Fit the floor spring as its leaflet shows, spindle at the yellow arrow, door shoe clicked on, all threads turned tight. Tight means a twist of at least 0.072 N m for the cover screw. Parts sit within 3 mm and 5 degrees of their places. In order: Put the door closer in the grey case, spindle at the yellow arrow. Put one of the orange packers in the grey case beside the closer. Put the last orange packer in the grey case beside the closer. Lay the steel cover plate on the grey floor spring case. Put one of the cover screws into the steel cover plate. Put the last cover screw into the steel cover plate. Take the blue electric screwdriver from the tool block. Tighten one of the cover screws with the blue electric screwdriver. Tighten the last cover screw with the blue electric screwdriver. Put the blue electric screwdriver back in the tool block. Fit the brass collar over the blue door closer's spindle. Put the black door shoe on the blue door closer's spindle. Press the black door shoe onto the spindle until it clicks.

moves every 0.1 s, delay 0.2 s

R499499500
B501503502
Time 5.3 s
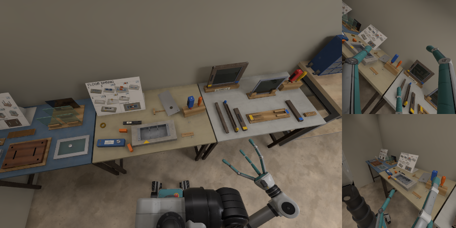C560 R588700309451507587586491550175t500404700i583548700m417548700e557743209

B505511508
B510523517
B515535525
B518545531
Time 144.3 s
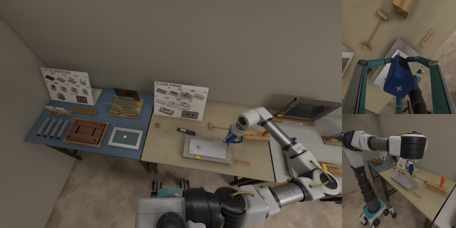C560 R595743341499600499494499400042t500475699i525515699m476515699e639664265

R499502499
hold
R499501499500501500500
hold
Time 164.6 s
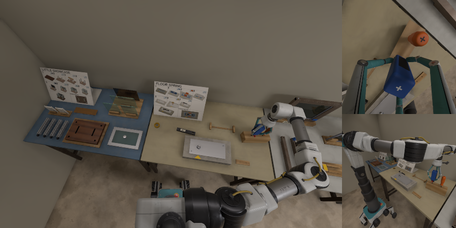C560 R650754359499600499496499400042t500475698i525516699m476516699e636668271

R499498498t501506499i481493495m519493495
Rt500502500i493498499m507498499
Rt500499500i501500500m499500500
Ri501501500m499501500
Rt500498500i501501500m499501500
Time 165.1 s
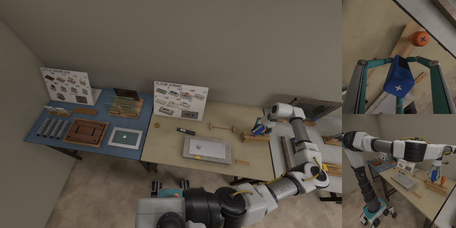C560 R650754359499600500496500400044t500474699i525516700m475516699e636668271

Rt500498500i501501500m499501500
Rt500493500i504503500m496503500
Rt500487501i509505500m490505500
Rt500486501i510504500m490505500
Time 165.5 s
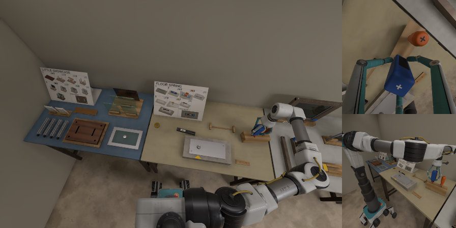C560 R650754359499600500496500400048t500473699i527517700m473517699e636668271

Rm494503500
hold
Rm499500500
hold
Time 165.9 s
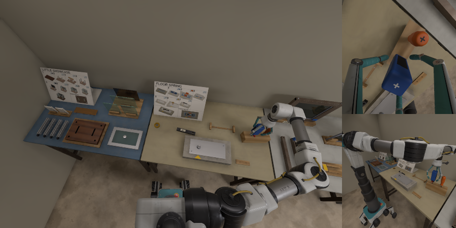C560 R650754359499600500496500400073t500457700i537522700m463522699e636668271

hold
R498481499
R498463499
R499443500
R497435499
R488436500501500501500
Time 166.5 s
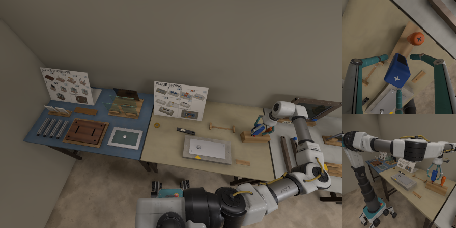C560 R650745360499600500496500400074t500457700i538522700m462522699e637666271

R475445501502500501500
R457465503503500502500
R442485506504500502500
R433501507504501503500
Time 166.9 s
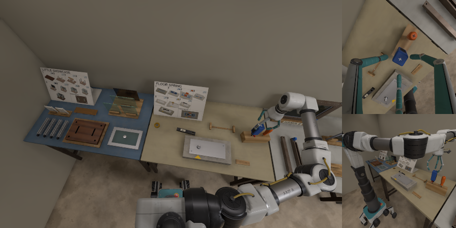C560 R646728360499600501496501400074t500457700i538522700m462522699e637662270

R429508507505501503500
R428511507506501504500
R429513506506501504500
R429514506506501504500
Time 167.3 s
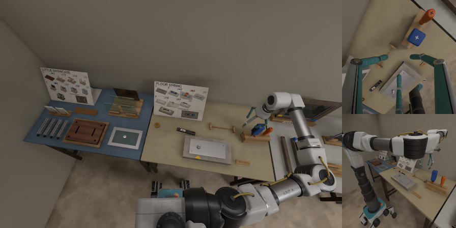C560 R625727363496600507495506400074t500457700i538522700m462522699e637663270

R429515506506501504500
R429515507507501504500
R429516507507501505500
R430517506507501505500
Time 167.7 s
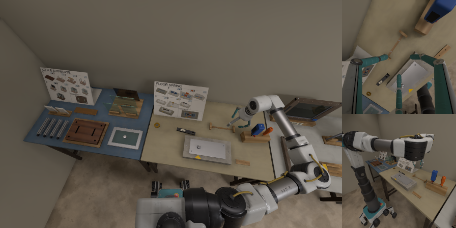C560 R598733367492599515493514401074t500457700i538522700m462522699e636667274

R430517506506501504500e490515519
R430518506506501504500e487516523
R430518507505501503500
R430518507505501503500
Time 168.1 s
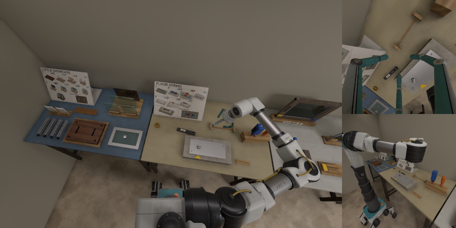C560 R575740370488597522491521403074t500457700i538522700m462522699e633673281

R430518507505501503500
R430518507505501503500
R430518507505501503500
R431518507504501503500
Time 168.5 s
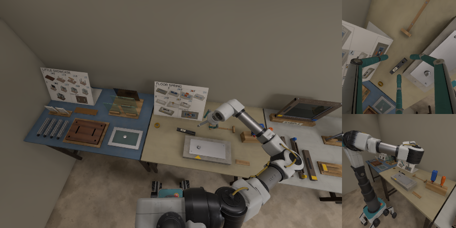C560 R552746374485595528489526404074t500457700i538522700m462522699e626681291

R430519507503501503500
R431519507503501502500
R430520507
R430520507502501501500e456521532
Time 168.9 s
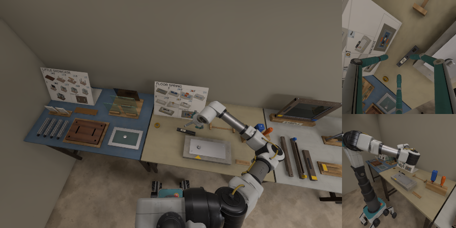C560 R530753377483593531487529405074t500457700i538522700m462522699e614690303

R430519507502501501500
R431519508502501501500
R431519508502501501500
R431520508
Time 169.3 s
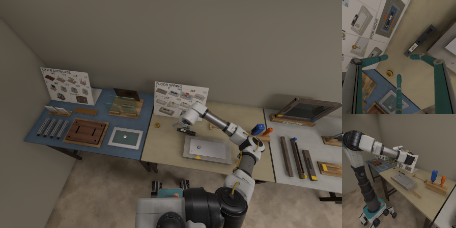C560 R510759380482593533486531406074t500457700i538522700m462522699e602695312

R431519507
R435519507501501501500
R442517506
R455513505
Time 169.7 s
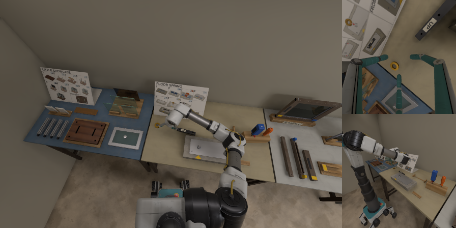C560 R488766383482592534485531406074t500457700i538522700m462522699e584702320

R468508503
R482504501
hold
hold
